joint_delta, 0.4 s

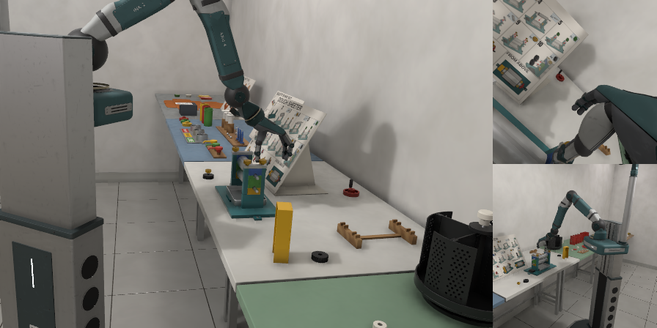R joints 51 45 115 -23 0, 419 -425 1027, 6 -8 -99, 63 -77 10, 75, tips 14 -4 124, 21 86 126, 4 86 125. Torso joints 849. Base. Camera -944 -892 1389, 89 37 -26, 39 -92 6

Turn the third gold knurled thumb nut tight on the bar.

R526508481507505488t507512500i500500500m500500500 B500500501
